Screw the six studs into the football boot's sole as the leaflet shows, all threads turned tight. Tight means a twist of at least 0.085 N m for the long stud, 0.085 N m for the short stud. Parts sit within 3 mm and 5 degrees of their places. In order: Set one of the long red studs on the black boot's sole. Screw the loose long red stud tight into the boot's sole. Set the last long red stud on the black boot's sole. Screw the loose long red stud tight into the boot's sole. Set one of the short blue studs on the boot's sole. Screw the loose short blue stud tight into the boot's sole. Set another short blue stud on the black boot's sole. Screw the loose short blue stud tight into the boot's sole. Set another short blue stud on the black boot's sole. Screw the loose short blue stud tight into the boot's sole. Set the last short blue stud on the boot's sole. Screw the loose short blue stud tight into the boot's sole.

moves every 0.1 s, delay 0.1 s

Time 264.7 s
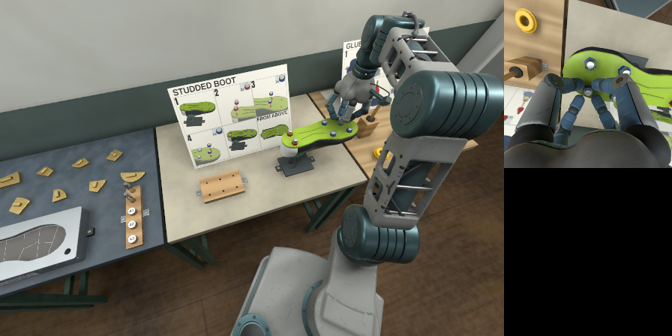C557 R576625381500600500400500506026t500477658i522500657m500522658r478500657e570552310 E525557

R500500499500442500500
R500500499500443500500
R500500500500443500500
R500500500500443500500
R501500500500451500500t500505500i496500501m500494500r504500501
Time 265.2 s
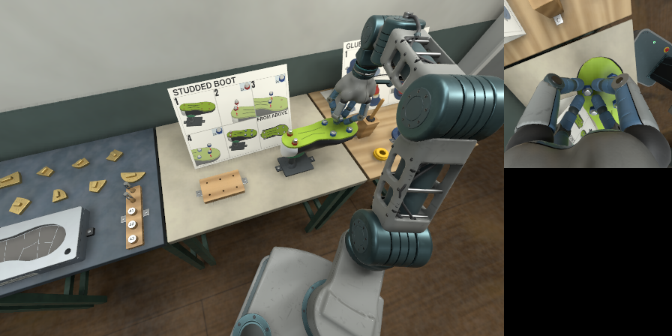C557 R576625381500600500444500417026t500477658i522500657m500522658r478500657e573553309 E525557

R500500500501468500500
R500500500500484500500t500506500i495500500r504500500
R500500500500494500500t500506500i494500500m500494500r506500500
Rt500501499i494500499m500499499r506500499
Rt500500499i499500499m500499499r503500500
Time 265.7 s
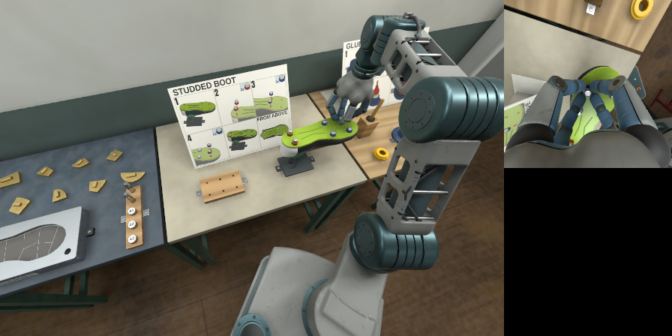C557 R576625381500600500483500402016t500483659i518500658m500518659r482500658e574554309 E525557

Rt500505497i494500496m500493496r505500497
R500500500500503500500t500508497i491500495m500489495r508500495
R500500500500521500500m500490496
R500500500500542500500
R500500500500555500500
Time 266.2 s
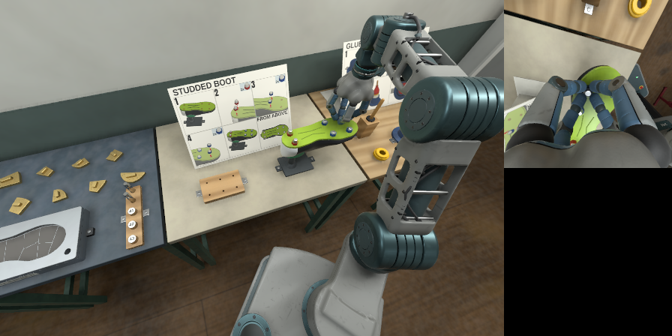C557 R576625381500600500463500407014t500483658i517500658m500517658r483500657e573553309 E525557

R500500500500557500500
R500500500500558500500
R500500500500558500500
R500500500500557500500
R500500500500557500500
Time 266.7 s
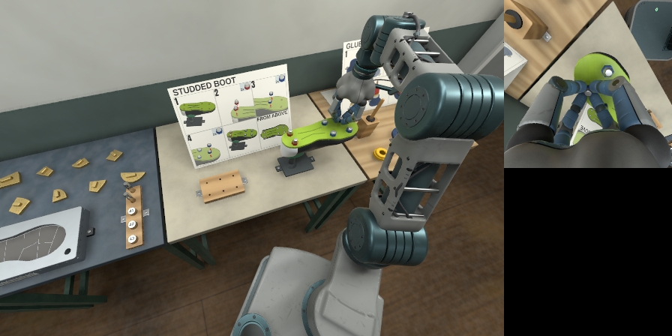C557 R576625381500600500401500484014t500483658i517500658m500517658r483500657e571552309 E525557

R500500500500558500500
R500500500500558500500
R500500500500557500500
R500500500500557500500
R500500500500557500500
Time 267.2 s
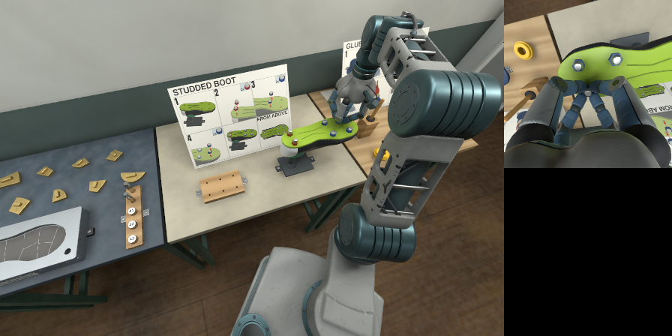C557 R576625381500600500435500576014t500483658i517500658m500517658r483500657e567552310 E525557

R500500500500557500500
R500500500500558500500
R500500500500558501500
R500500500500557501500
R500500500500557500500
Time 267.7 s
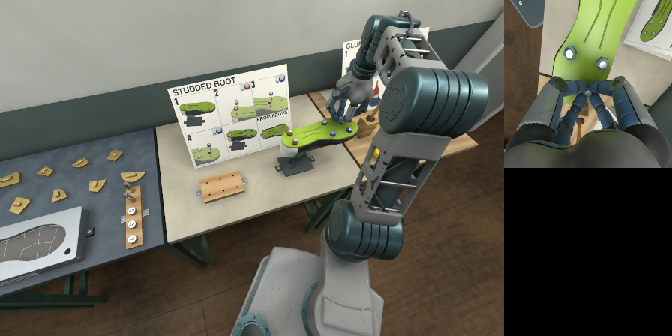C557 R576625381500600500533500594014t500483658i517500658m500517658r483500657e563551311 E525557

R500500500500557500500
R500500500500558500500
R500500500500558500500
R500500500500557500500
R500500500500557500500
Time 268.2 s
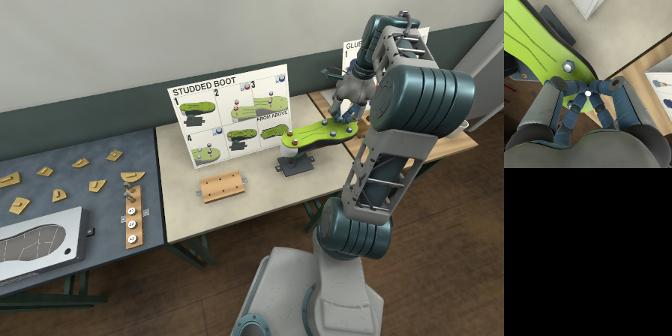C557 R576625381500600500598500520014t500484658i517500658m500517658r483500657e560552311 E525557

R500500500500557500500
R500500500500558500500
R500500500500558499500
R500500500500557499500
R500500500500557500500
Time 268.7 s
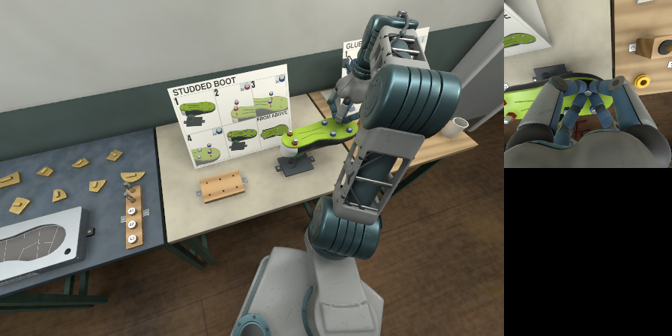C557 R576625381500600500567500426014t500484658i517500658m500517658r483500657e556552312 E525557

R500500500500557500500
R500500499500556500500t500505498i493500497m501492497r505500498
R500500499500541500500t500502499i497500499m500497499r502500499
R500500500500523500500t500499500i501500500m500501500r499500500
R500500500500510500500t500497500i503500500m500503500r497500500
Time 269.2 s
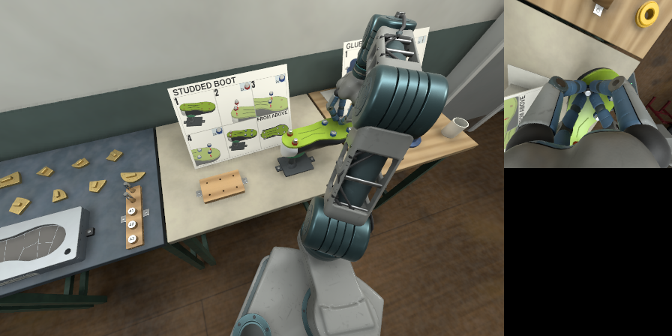C557 R576625381500600500486500401015t500483658i517500658m500517658r483500657e554553313 E525557

Rt500495500i505500500m500505500r495500500
Rt500495499i505500499m500506499r494500499
Rm500504499r497500500
Rt500499500i501500500
R500500500500489500500m500499500
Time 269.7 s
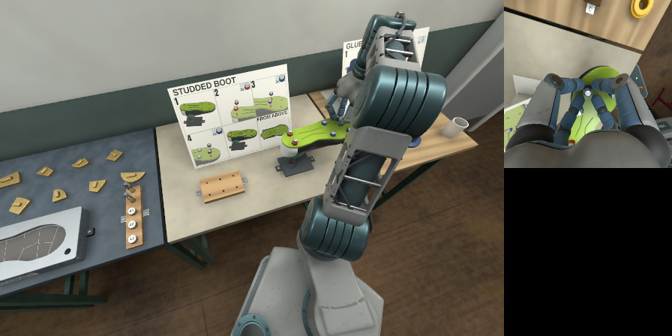C557 R576625381500600500480500402027t500477657i523500657m500523657r477500657e554553313 E525557

R500500500500468500500m500499500
R500499500500450500500
R500499500500444500500
R500500499500443500500
R501500499500443500500
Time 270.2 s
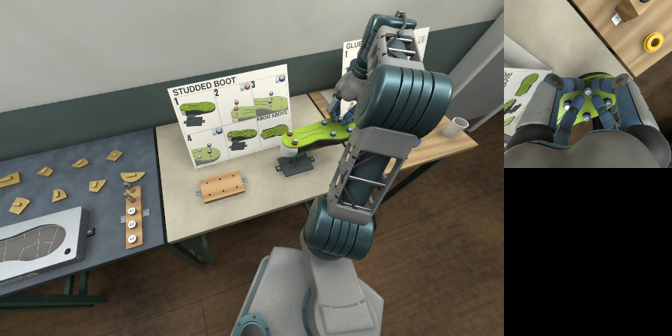C557 R576625381500600500549500413026t500477658i522500658m500522657r477500657e556552312 E525557

R501500500500442500500
R500500500500442500500
R500500500500443500500
R500500500500443500500e504499499
R500500500500443500500
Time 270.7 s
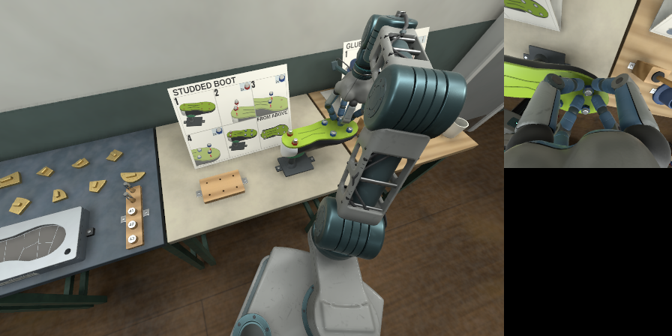C557 R576625381500600500600500497026t500477658i522500658m500522657r477500657e559552311 E525557

R500500500500442500500
R501500500500442500500
R501500500500443500500
R499500500499443500500
R499500500499443500500
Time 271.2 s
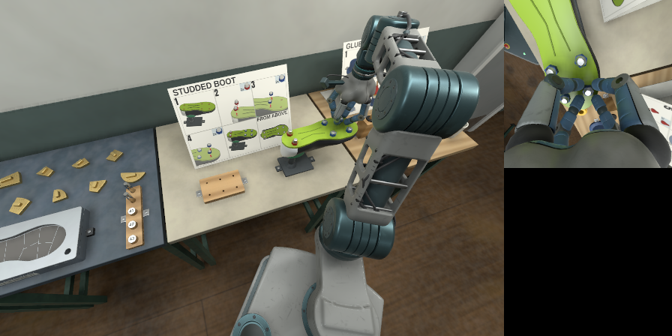C557 R576625381500600501553499585026t500477658i522500658m500522657r477500657e562551310 E525557

R500500500500443501500
R501499500500443501500
R501499500500443500500
R500500500500442500500
R500500500500442500500
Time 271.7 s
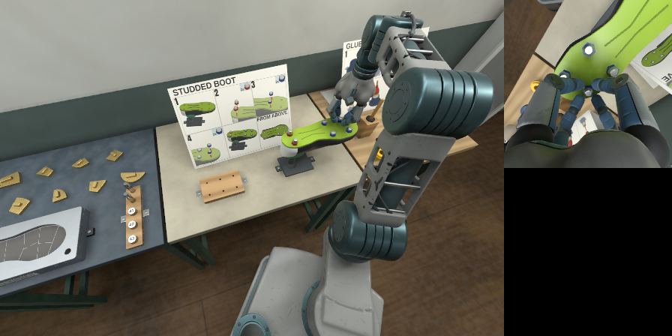C557 R576625381500600500454500589026t500477658i522500658m500522657r477500657e567552310 E525557

R500500500500443500500
R500500500500443500500
R500500500500443500500
R500500500500443500500
R500500500500443500500
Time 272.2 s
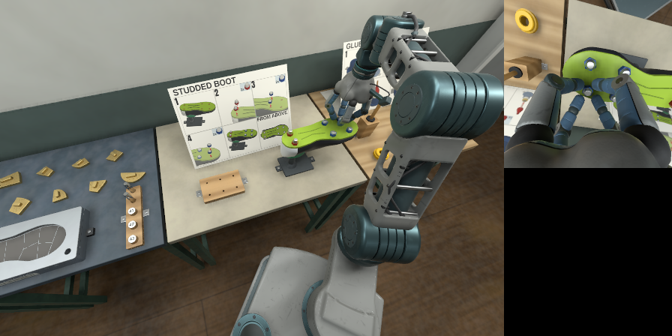C557 R576625381500600500400500506026t500477658i522500658m500522657r477500657e570552310 E525557

R500500500500443500500
R500500499500443500500
R500500500500442500500
R500500500500442500500
R500500500500451500500t500506500i494500500m500495500r504500500
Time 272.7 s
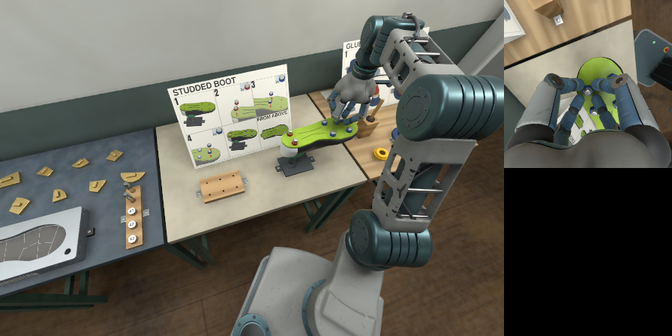C557 R576625381500600499444500417026t500477658i522500658m500522657r477500657e573554310 E525557

R500500500501468501500
R500500500501484501500t500506500m500495500r505500500
R501501500500494500500i499500500m500495500r505500500
Rt500500499m500495500r505500500
Rt500503499i496500499m500498499r501500500
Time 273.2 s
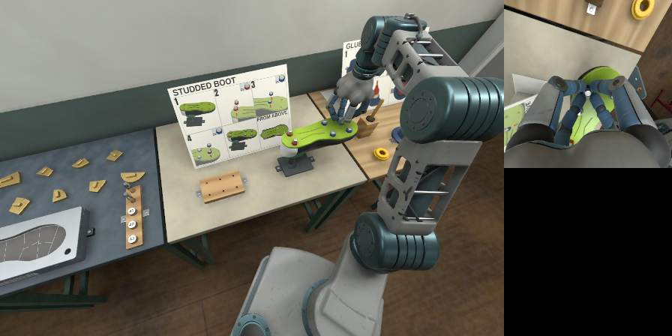C557 R576625381500600500483500401016t500483658i518500658m500518658r482500658e574554309 E525557

Rt500506497i491500496m500494496r505500497
R500501500500503500500t500508497i490500495m500492495r506500496
R500500500500521500500i491500496r507500496
R500500500500543500500t500506497
R500500500500555500500
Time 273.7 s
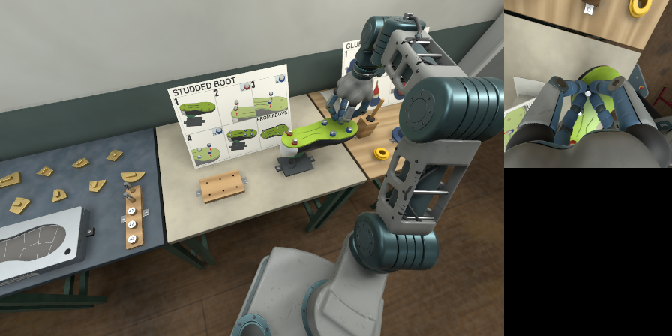C557 R576625381500600500454500411014t500484658i517500658m500517657r483500657e574553309 E525557

R500500500500557500500
R500500500500557500500
R500500500500558500500
R500500500500558500500
R500500500500558500500
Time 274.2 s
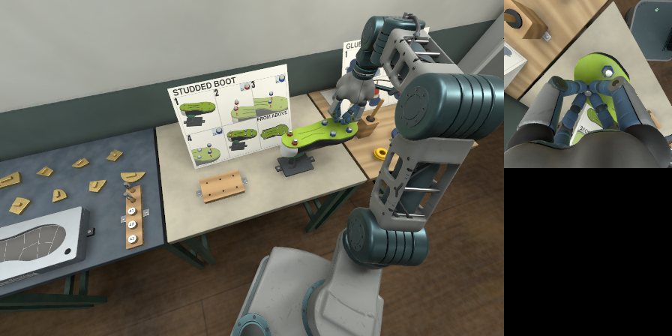C557 R576625381500600500401500484014t500484657i517500658m500517657r483500657e571552309 E525557

R500500500500557500500
R500500500500557500500
R500500500500557500500
R500500500500558500500
R500500500500558500500
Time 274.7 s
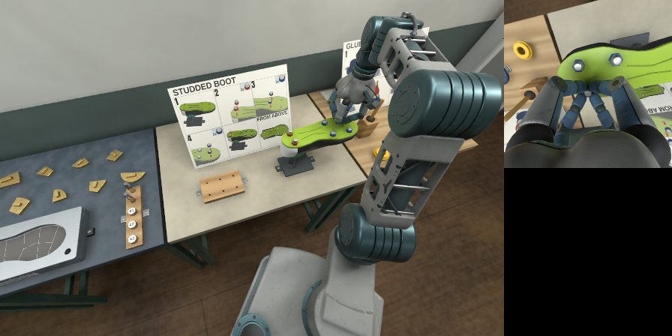C557 R576625381500600500435500576014t500484657i517500658m500517657r483500657e567552310 E525557

R500500500500557500500
R500500500500557500500
R500500500500557500500
R500500500500557500500
R500500500500558500500
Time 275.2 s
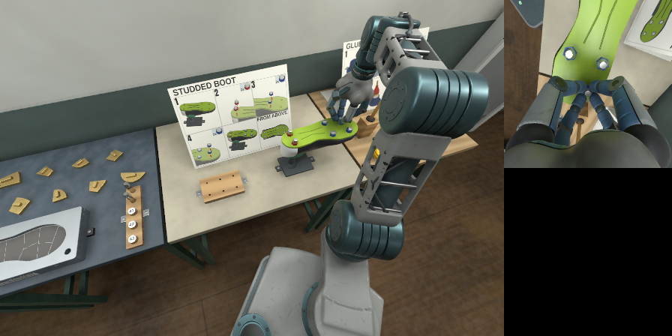C557 R576625381500600500532500595014t500484657i517500658m500517657r483500657e563551310 E525557

R500500500500558500500
R500500500500557500500
R500500500500557500500
R500500500500557500500
R500500499501558500500
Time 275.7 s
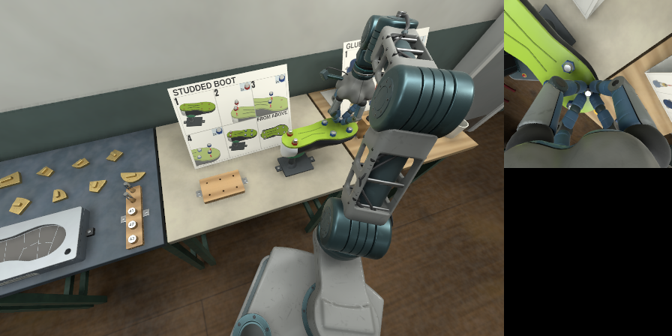C557 R576625381500600500598500520014t500484657i517500658m500517657r483500657e560552312 E525557

R500500499501558500500
R500500499500557500500
R500500500499557500500
R500500500500557500500
R500500499500558500500
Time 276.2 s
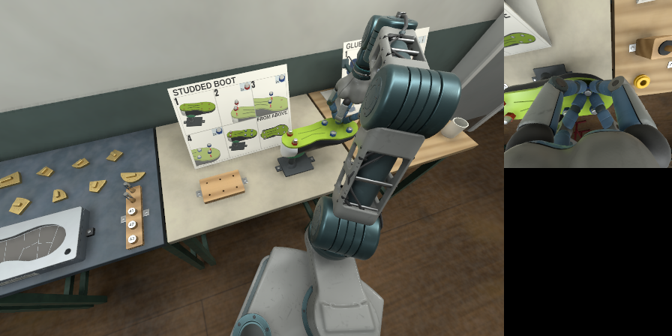C557 R576625381500600500567500426014t500484657i517500658m500517657r483500657e556552312 E525557

R500500499500558500500
R500500500500555500500t500504499i493500497m500494498r505500498
R500500500500541500500t500502500i497500499m500498499r502500499
R500500500500523500500t500499500i501500500m500501500r499500500
R500500500500510500500t500497500i503500500m500503500r497500500
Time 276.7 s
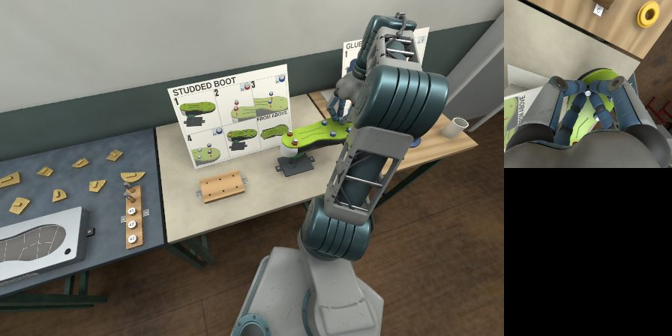C557 R576625381500600500485500401015t500483658i517500658m500517657r482500657e554553313 E525557

Rt500495499i505500500m500505500r495500500
hold
Ri504500500m500502500r498500500
Ri502500500m500501500
R500499500500489500500
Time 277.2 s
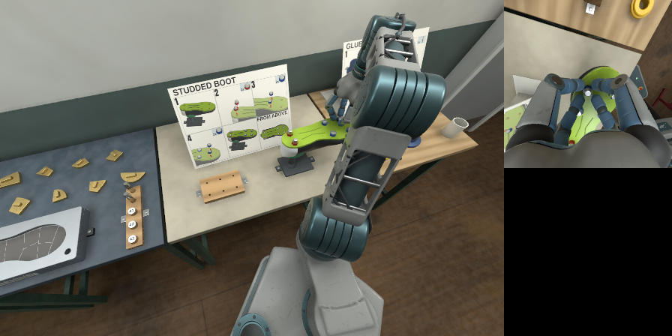C557 R576625381500600500480500402025t500478657i522500658m500522658r478500657e554553313 E525557

R500499500500468500500
R500499499500450499500
R500499500500443500500
R500500500500442500500
R501500500500442500500r499500500
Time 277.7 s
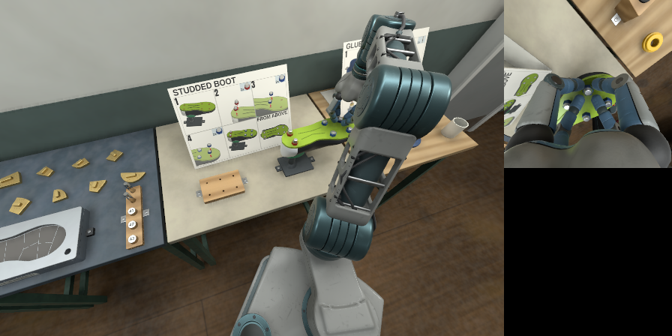C557 R576625381500600500549500413025t500478657i523500658m500522658r478500657e556552312 E525557

R500500500500442500500
R500499500500442500500i500500499
R500500500500443500500
R500500500500443500500
R500500500500442500500
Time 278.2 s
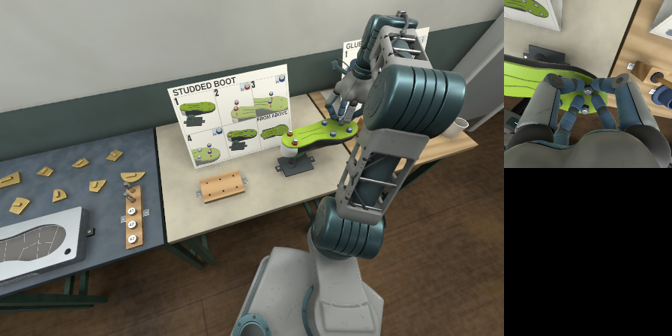C557 R576625381500600500600500498025t500478657i523500657m500522658r477500657e559552311 E525557

R500500500500442500500
R500500500500442500500
R500500500499442500500
R501500500499443500500
R500500500500443500500
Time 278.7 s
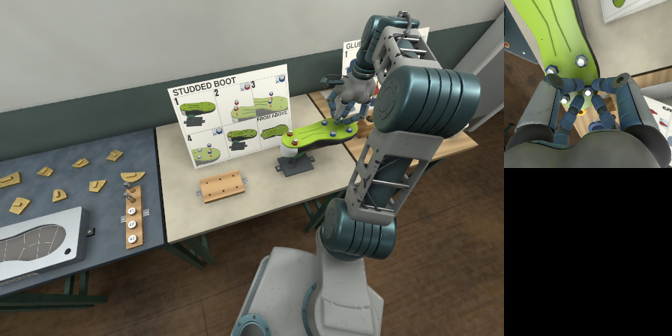C557 R576625381500600500551500586025t500478657i523500657m500522658r477500657e563551311 E525557

R500500500500442501500
R500500500500442500500
R501500500500443500500
R500500500500443500500
R500500500500442500500
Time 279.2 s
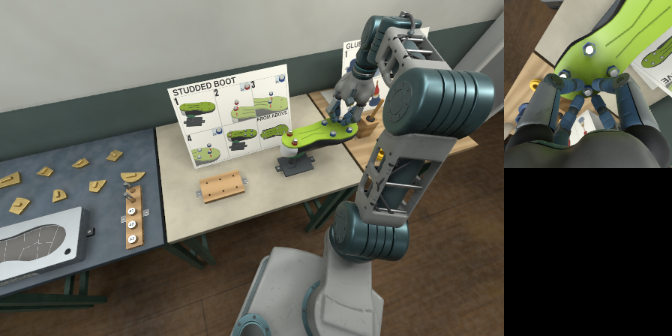C557 R576625381500600500452500588025t500478657i523500657m500522658r477500657e567552310 E525557

R500500500500442500500
R500500499500442500500
R500500499500443500500
R500500500500443500500
R500499500500442500500
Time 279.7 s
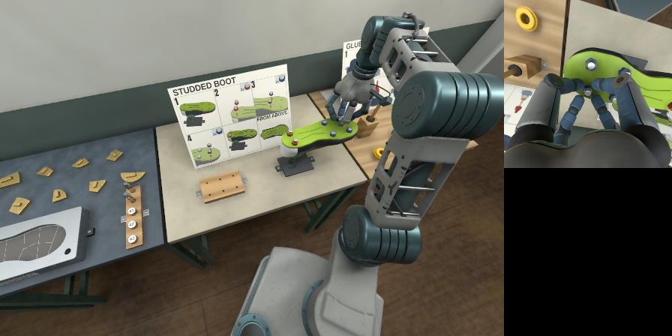C557 R576625381500600500400500503025t500478657i523500657m500522658r477500657e571552309 E525557

R500499500500442500500
R500500500500442500500
R500501500500443500500
R500502500500443500500
R500502500500451500500t500504500i496500500m500495500r504500500
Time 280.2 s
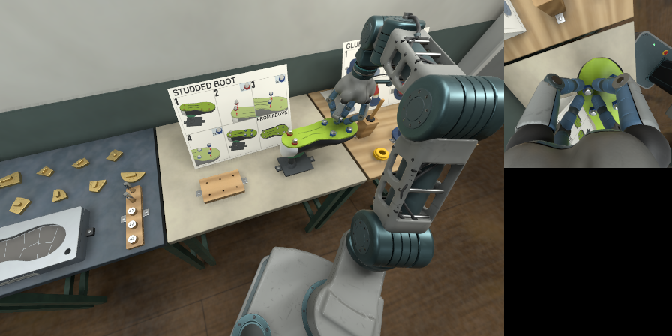C557 R576625381500600500447500415025t500478657i523500657m500522658r477500657e574554309 E525557

R501501500500468500500
R500500500501484500500t500504500i496500500m500495500r504500500
R500500500501494500500t500504500i496500500m500495500r505500500
Rt500500501i496500500m500499500
Rt500499500i496500500r505500500
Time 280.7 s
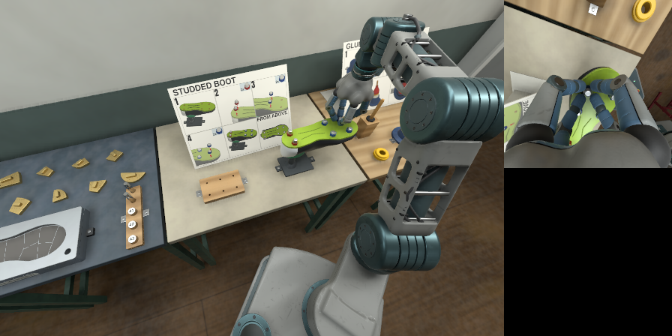C557 R576626381500600500486500401016t500482658i518500657m500518658r482500657e574554309 E525557

Rt500503498i497500498m500495497r503500498
R500501500500502500500t500508496i491500495m500488494r510500495
R500501500500520500500t500512495i484500491m500481491r516500491
R500500500500542500500t500512494i482500490m500481490r518500490
R500500500500554500500i483500491
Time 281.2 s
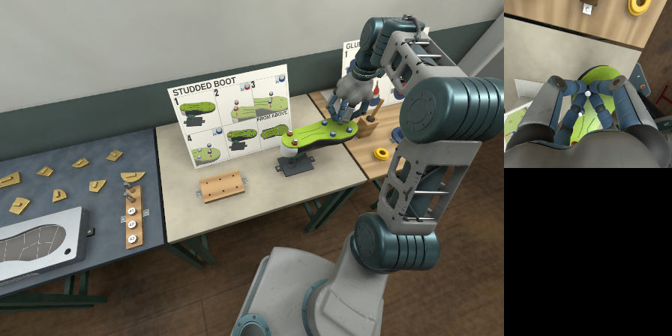C557 R576626381500600500449500414013t500484657i516500657m500516657r484500657e574554309 E525557

R500500500500556500500
R500500500500557500500
R500500500500557500500
R500500500500557500500
R500500500500556500500
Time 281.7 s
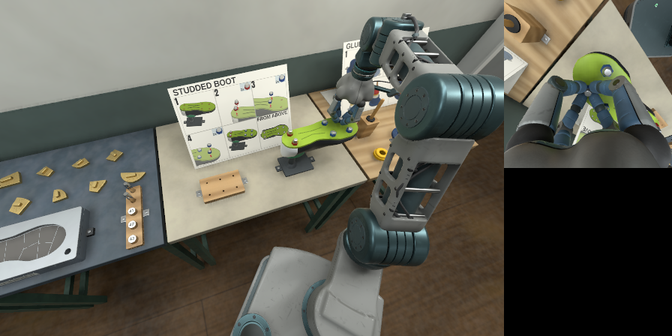C557 R576626381500600500401500488013t500484657i516500657m500516657r484500657e571553309 E525557

R500500500500556500500
R500500500500557500500
R500500500500557500500
R500500500500556500500
R500500499500556500500
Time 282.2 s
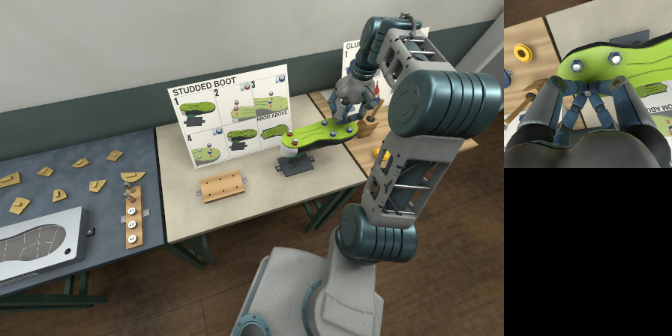C557 R576626381500600500438500578013t500484657i516500657m500516657r484500657e568552310 E525557

R500500499500557500500
R500500500500557500500
R500500500500556501500
R500500499500556500500
R500500499500556500500
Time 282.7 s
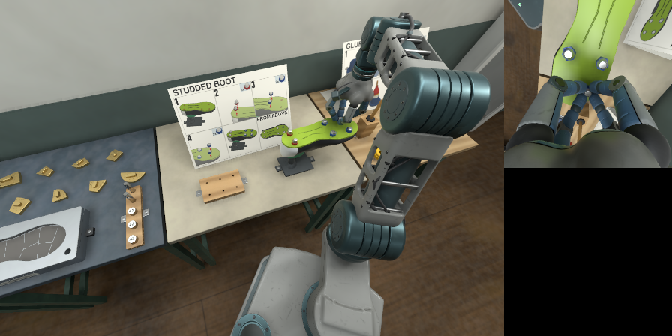C557 R576626381500600500534500594013t500484657i516500657m500516657r484500657e564552310 E525557

R500500500500557500500
R500500500500557500500
R500500500500557500500
R500500500500556500500
R500500500500556500500
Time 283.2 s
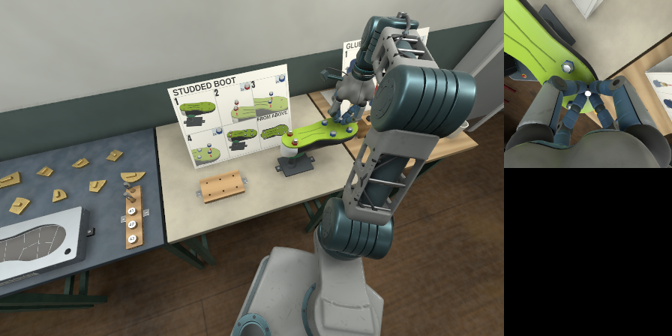C557 R576626381500600500598500520013t500484657i516500657m500516657r484500657e560552311 E525557

R500500500500557500500
R500501500500557500500
R500501500500556500500i484501492m500481490r516501491
R500501500500556500500
R500501500500556500500
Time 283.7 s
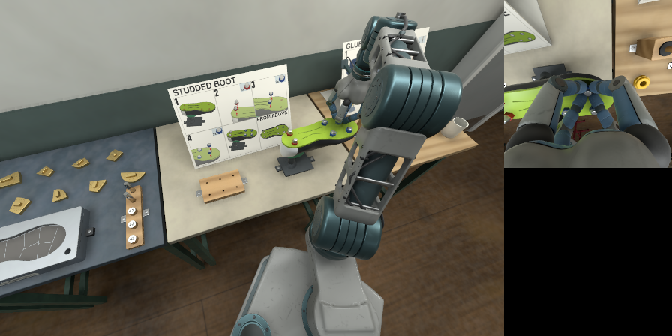C557 R576626381500600500569500427013t500484657i516500657m500516657r484500657e557552312 E525557

R500501500500551500500
R500501500500545500500
R500501500500538500500
R500501500500531499500
R500501500500524499500
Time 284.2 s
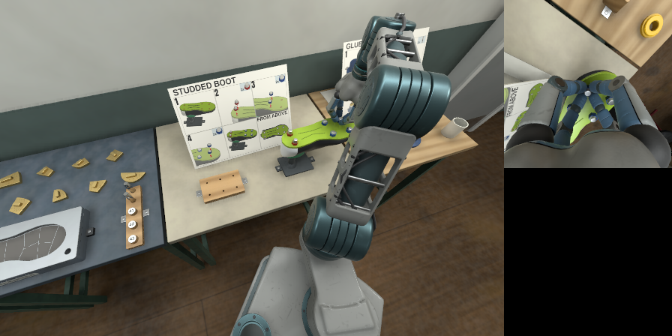C557 R576626381500600500499500400012t500484657i516500657m500515657r484500657e555553313 E525557

R500501500500519500500
R500501500500511500500
hold
R500501500500501500500
hold
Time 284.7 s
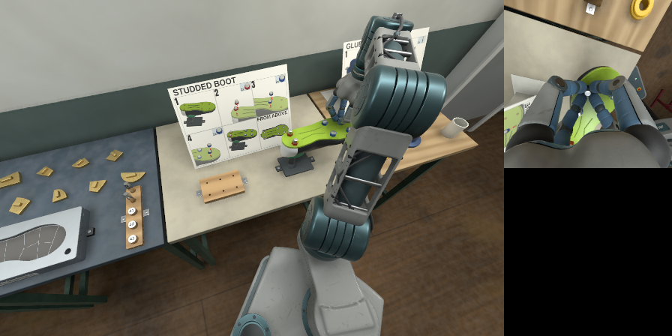C557 R576626381500600500481500402012t500484656i517500657m500515657r483500657e554553313 E525557

hold
R500500500t500506497i491500495m500490494r510500495
R500498500t500501500i499500500m500499500r501500500
R500494500t500498500i502500500m500502500r498500500
R500489500t500499500i501500500m500501500r499500500
R500485500t500497500i503500500m500503500r497500500
R500483500t500489500i511500500m500513500r489500500
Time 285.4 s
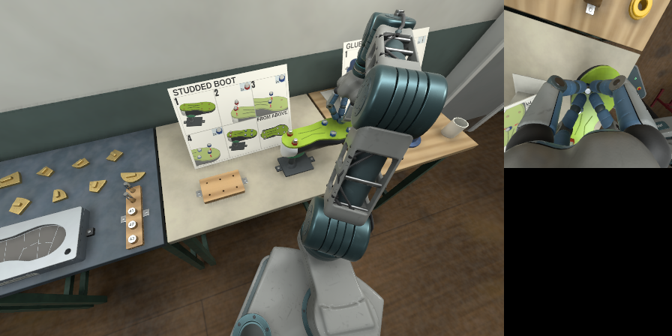C557 R576623381500600500481500402015t500483657i518500657m500516657r482500657e554553312 E525557

R501487500r489500500
Rt500491501i509500500
hold
hold
Rt500499500r499500500
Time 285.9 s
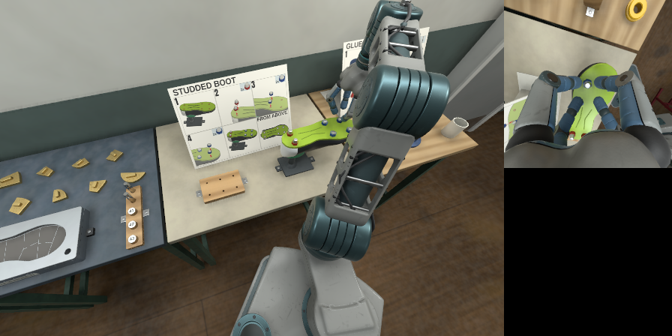C557 R576618381500600500481500402039t500471658i529500657m500529657r471500657e554553312 E525557

R500496500500499500500t500488500i512500500m500512500r488500500
R500488500500496500500t500476500i524500500m500524500r476500500
R499478498500492500500t500472500i529500500m500529500r471500500
R499469495500489500500e498499498
R498464489500487500500e495498494
R496462481500485500500
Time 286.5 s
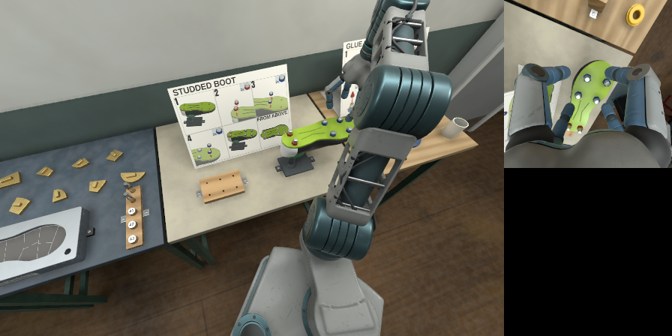C557 R576608380500600500494500400095t500443658i557500657m500557657r444500657e553552311 E525557

R495464472500484500500
R494469464499484500500
R493476463499485500500
R494481466499487500500
R496486473499490500500
